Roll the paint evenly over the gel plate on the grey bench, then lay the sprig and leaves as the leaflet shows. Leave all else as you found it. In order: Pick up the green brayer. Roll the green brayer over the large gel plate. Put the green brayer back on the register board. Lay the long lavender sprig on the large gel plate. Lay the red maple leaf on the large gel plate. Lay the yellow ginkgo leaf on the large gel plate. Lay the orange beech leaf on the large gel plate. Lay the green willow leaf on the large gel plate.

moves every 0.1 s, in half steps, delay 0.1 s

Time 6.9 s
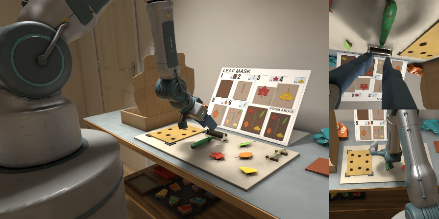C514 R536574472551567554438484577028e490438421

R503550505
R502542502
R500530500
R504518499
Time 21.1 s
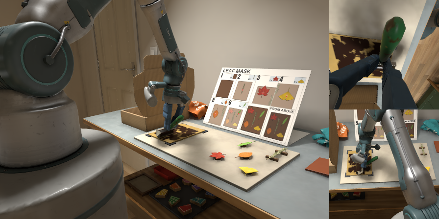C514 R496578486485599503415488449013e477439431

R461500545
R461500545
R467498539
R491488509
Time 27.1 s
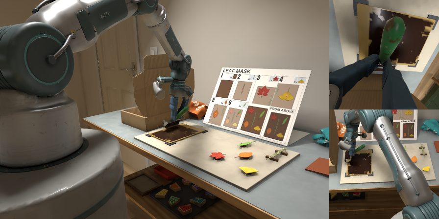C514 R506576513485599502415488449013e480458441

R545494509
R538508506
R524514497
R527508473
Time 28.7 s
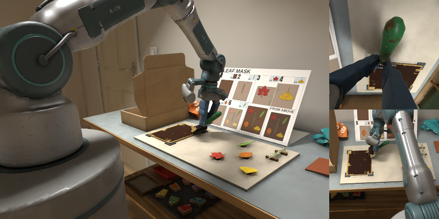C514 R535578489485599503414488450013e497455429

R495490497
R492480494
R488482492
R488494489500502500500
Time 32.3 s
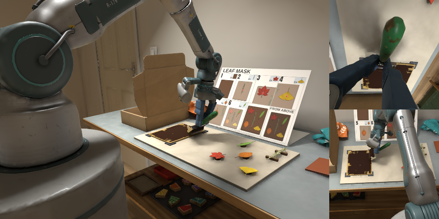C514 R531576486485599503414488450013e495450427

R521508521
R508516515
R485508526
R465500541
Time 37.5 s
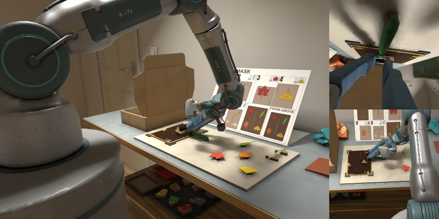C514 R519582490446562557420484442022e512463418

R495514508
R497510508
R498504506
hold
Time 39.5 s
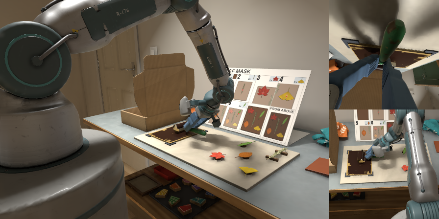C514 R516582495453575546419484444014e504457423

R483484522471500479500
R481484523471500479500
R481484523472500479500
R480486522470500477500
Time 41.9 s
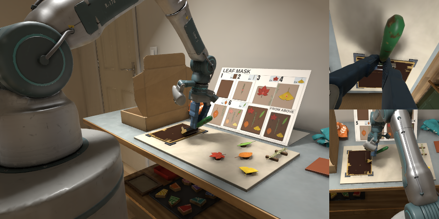C514 R527579483484599503415488448013e494449427

R509500487
hold
hold
R488490496
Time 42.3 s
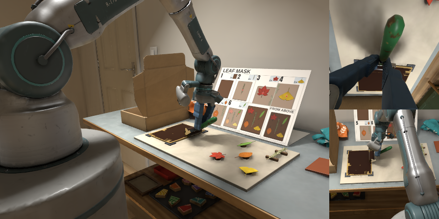C514 R528579481484599503415488448013e494448426

R475482492
R452484480
R439494475
R448506482
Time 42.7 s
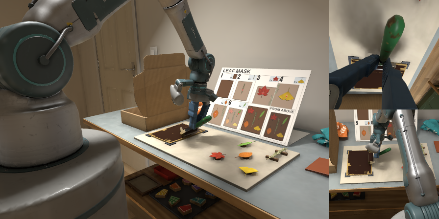C514 R520577478486599503415489449013e490442425

R465514498
R467510524
R458502546499500502500
R449502555
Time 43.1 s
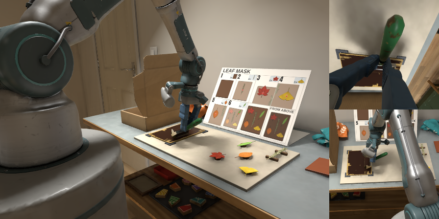C514 R512579482485599503415489449013e486443428

R448502557
R448502557
R448502557
R448502554
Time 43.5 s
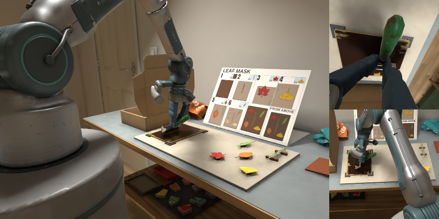C514 R502579495485599503415489449013e479446435

R450500549
R462490526
R475482496
R473484475
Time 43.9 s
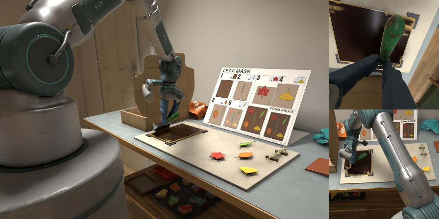C514 R493577502485599502415488449013e474446437

R466494465
R472508472
R488514480
R513510471
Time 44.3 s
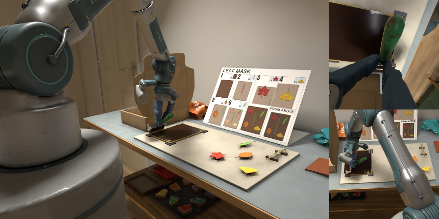C514 R488578496485599503415488449013e472443436

R533502454
R542502445
R542502445
R541502447
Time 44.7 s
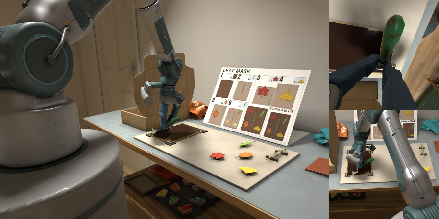C514 R496579486484599504415488448013e478440431

R541502447
R542502445
R542502445
R542502445
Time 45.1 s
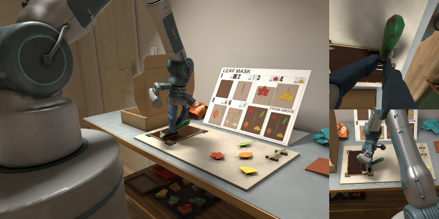C514 R505579475484599504415488448013e484438426

R539500451
R522490475
R503482504
R487484529
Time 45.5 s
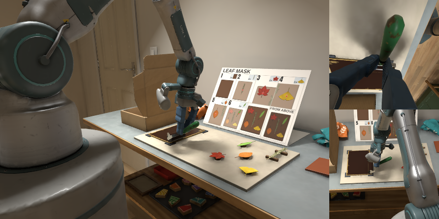C514 R510577470484599503415488449013e486436422

R481494542
R483508538
R483514529
R472510537
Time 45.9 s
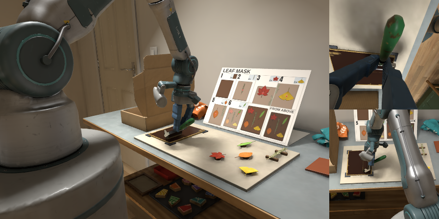C514 R506578478484599502415488449013e483439427

R458502551
R452502559
R451502560
R452502559
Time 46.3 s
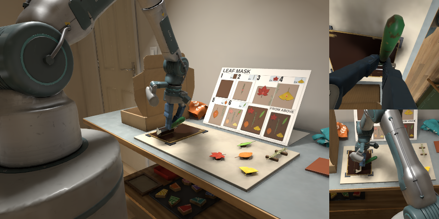C514 R496578490484599502415488449013e478442433

R454500555
R468492531
R486482506
R491484491
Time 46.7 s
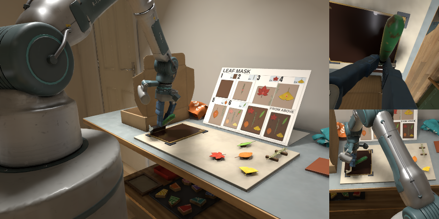C514 R490577498485599502415488449013e473443436

R489492487
R491508491
R498514490
R516510474
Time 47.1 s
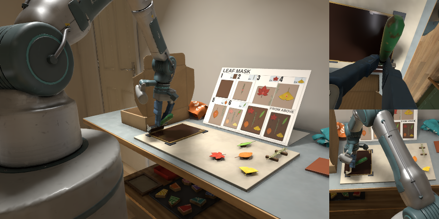C514 R488578496485599502415488449013e472443436

R532502456
R542502445
R542502445
R542502445
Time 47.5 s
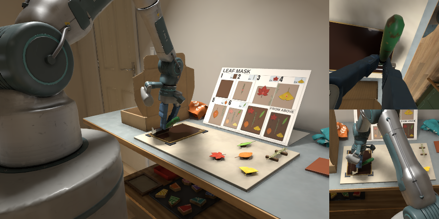C514 R496579486484599503415488448013e478440431

R542502445
R542502445
R541502447
R541502447
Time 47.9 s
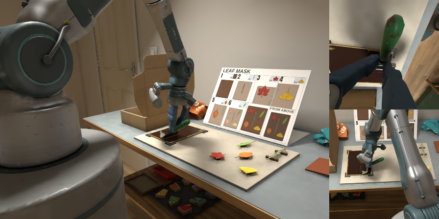C514 R505579475484599503415488448013e484438426

R537502450
R524502467
R507502486
hold
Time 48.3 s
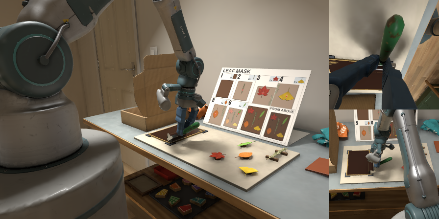C514 R510579468484599503415488448013e487437422

hold
R499502497
R499500497
R502492501
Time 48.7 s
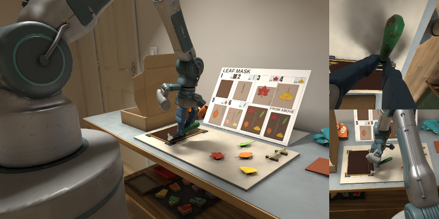C514 R510578468484599503415488448013e487437422

R508484506
R520484515
R529492517
R526506516
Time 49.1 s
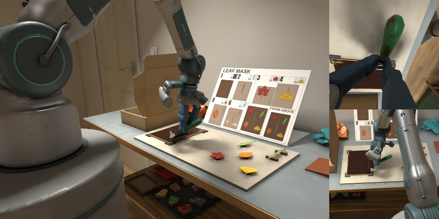C514 R514577471484599502415488449013e488438422

R512516511
R488510523501500498500
R467502539
R457502552
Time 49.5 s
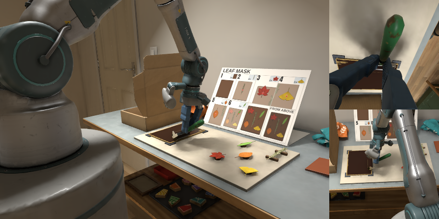C514 R513579477484599503415488448013e487441426

R455502553
R455502553
R455502553
R456502551
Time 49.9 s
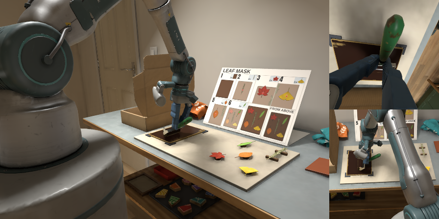C514 R503579488484599502415488449013e481443432

R456502551
R456502551
R457500550
R471492526
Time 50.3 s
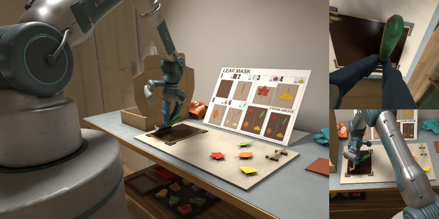C514 R494579500485599502415488449013e475447437

R486484497
R486484470
R485492456
R489504460
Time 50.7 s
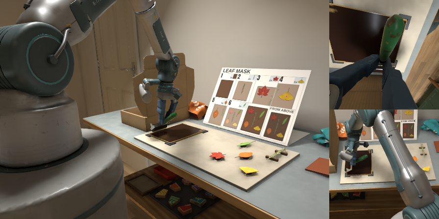C514 R491577496485599503415489449013e473442435

R499514472
R517512468
R534502452
R545502440
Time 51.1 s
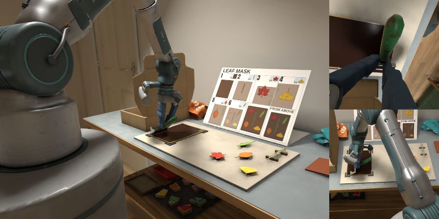C514 R494579488484599503415488449013e476440432

R545502440
R545502440
R545502440
R545502440
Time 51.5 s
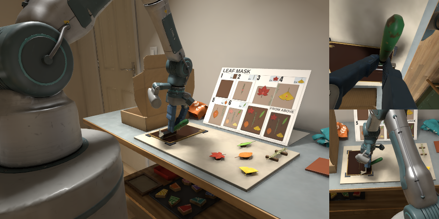C514 R504579476484599503415488448013e483438426

R543500443
R534492468
R526484498
R537484524
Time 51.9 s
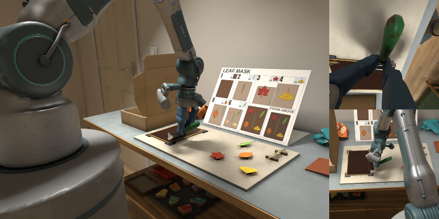C514 R512577470485599503415488449013e487437422

R551494537
R542508531
R521514520
R492508525
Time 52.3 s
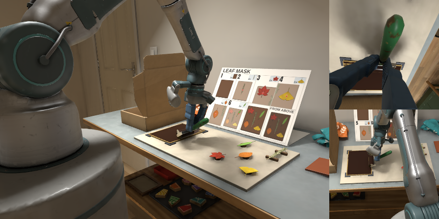C514 R520578476484599502415487448013e491443425

R470502541
R457502552
R456502554
R456502554
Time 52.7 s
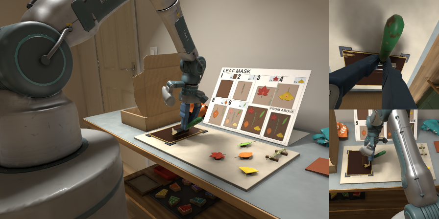C514 R513579486484599502415488448013e486445430

R456502554
R457502552
R457502552
R456502554
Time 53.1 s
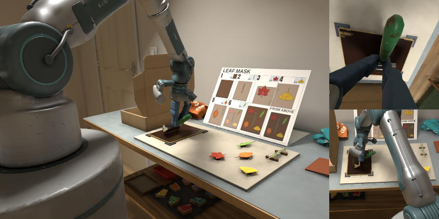C514 R503579498484599502415488448013e480448436

R458502550
R473502531
R490502511
hold
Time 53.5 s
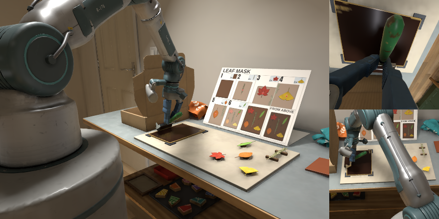C514 R497579505484599502415488448013e477451439

hold
hold
hold
hold
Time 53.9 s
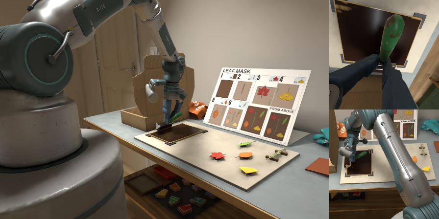C514 R497579505484599503415488448013e477451439

R506492501
R513482505
R523484512
R528494515
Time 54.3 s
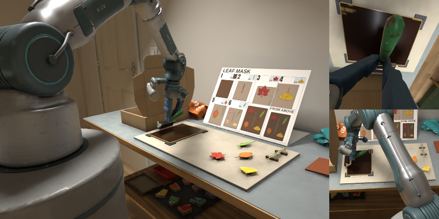C514 R500577507485599502415488449013e478451439

R523508512
R516514504
R522508480
R536502456
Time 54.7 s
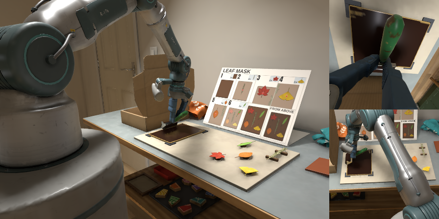C514 R505579507484599502415488448013e481455439

R544502446
R545502444
R545502444
R544502446
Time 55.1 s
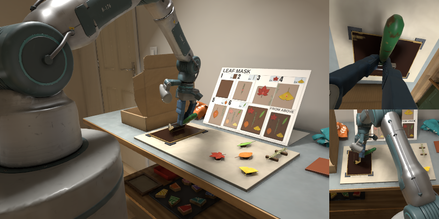C514 R514579496484599503415488448013e486451434

R544502446
R545502444
R543500443
R539500451
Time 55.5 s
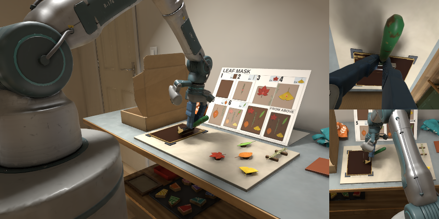C514 R524579484484599503416488448013e492448428

R526490480
R513482514
R507484551
R508494572
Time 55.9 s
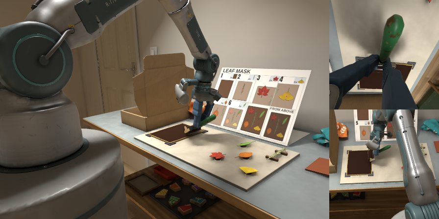C514 R528577487485599502415488449013e493450428

R504508563
R493514544
R475508541
R460502551
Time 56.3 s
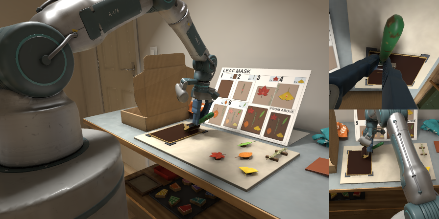C514 R527579499484599502415488448013e492458434

R452502558
R451502560
R452502558
R458500550
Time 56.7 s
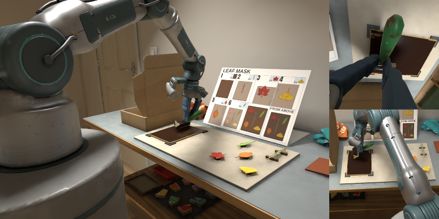C514 R516579512484599502415488448013e486463441

R486490515
R515482479
R530492459
R533508454
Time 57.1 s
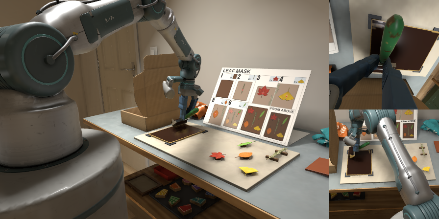C514 R517577511485599503415488449013e486461440

R537512450
R545502444
R547502439
R547500439
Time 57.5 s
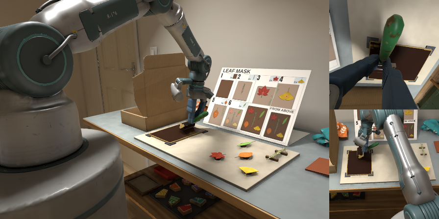C514 R526579499484599503415488448013e492458434

R547500439
R544500442
R527500462
hold
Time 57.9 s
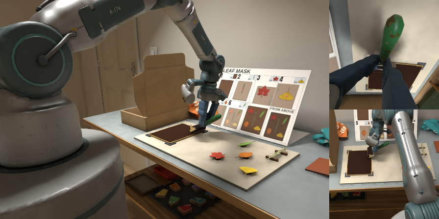C514 R535579488484599503415488448013e497456429

hold
hold
hold
R500488496498510499507
